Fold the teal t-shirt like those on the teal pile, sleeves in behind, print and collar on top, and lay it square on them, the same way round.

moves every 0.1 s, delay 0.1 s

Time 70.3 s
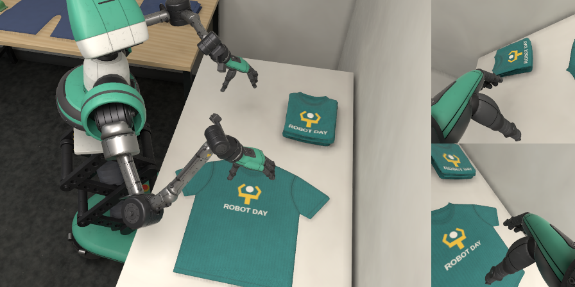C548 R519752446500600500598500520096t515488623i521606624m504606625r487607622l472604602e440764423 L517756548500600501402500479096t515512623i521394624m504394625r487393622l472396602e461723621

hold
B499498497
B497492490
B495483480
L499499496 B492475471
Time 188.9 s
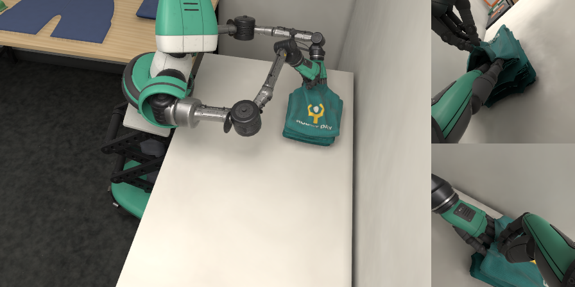C548 R586775578505598520597499477000t516546622i521558626m504552624r487550622l472552609e520748500 L596805592498598480510520597030t555396575i527356597m504347602r482355598l460377585e529770660

L506501499m497503504
L505501499
L504501499
L503501499
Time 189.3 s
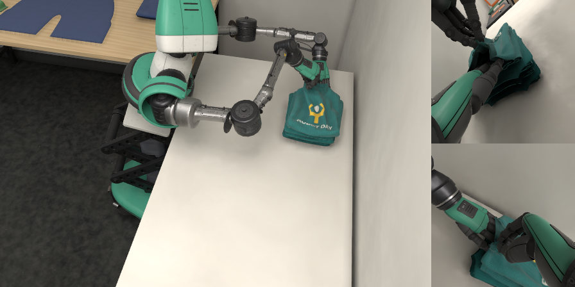C548 R586775578505598520597499477000t516546622i521558626m504552624r487550622l472552609e520748500 L599805592498598480510520597030t555396575i527356597m504347602r482355598l460377585e530769657

Lm498503504
hold
hold
hold
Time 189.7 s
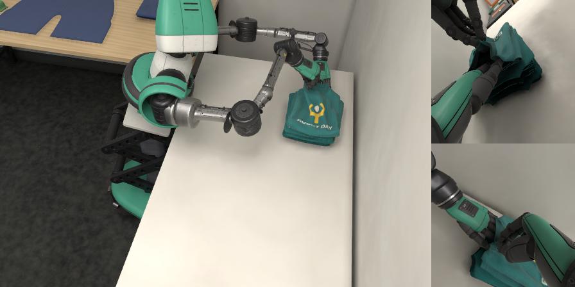C548 R586775578505598520597499477000t516546622i521558626m504552624r487550622l472552609e520748500 L599805592498598480510520597030t555396575i527356597m504346602r482355598l460377585e530769656

L500499500m498503502
L500497501
L501496503m498503502
L501495506
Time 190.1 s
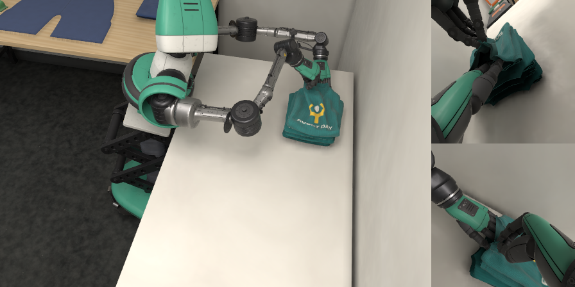C548 R587775578505598520597500477000t516546622i521558626m504552624r487550622l472552609e520748500 L600804592498598480510520598029t555396575i527356597m503348603r482355598l460377585e530769656

L501494510
L501493513m501499499
L502493518m502498498
L502493522501500499500m502497498
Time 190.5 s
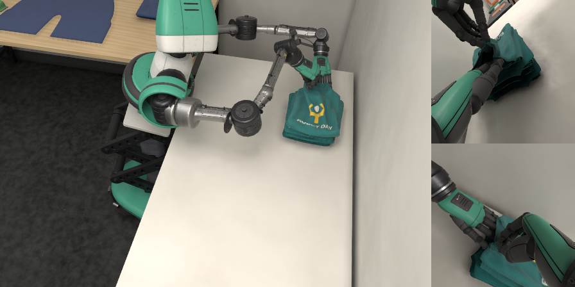C548 R587775578505598520597500477000t516546622i521558626m504552624r487550622l472552609e520748500 L601802598498598481509519598029t555396575i527356597m503349603r482355598l460377585e530767658

L502493527
L503493531
L502493535500499500500
L501492538
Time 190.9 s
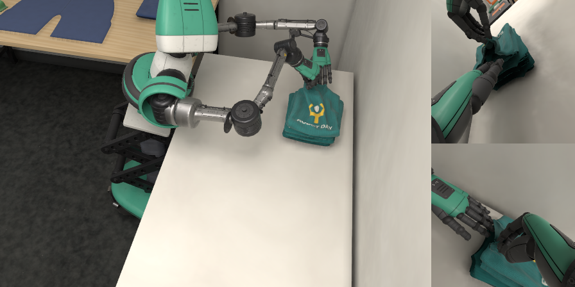C548 R587775578505598520597500477000t516546622i521558626m504552624r487550622l472552609e520748500 L602799609499598481510519598030t555396575i527356597m504346602r482355598l460377585e529766661

L501491540e497490509
L500490540
L499489539
L498489537501500500500
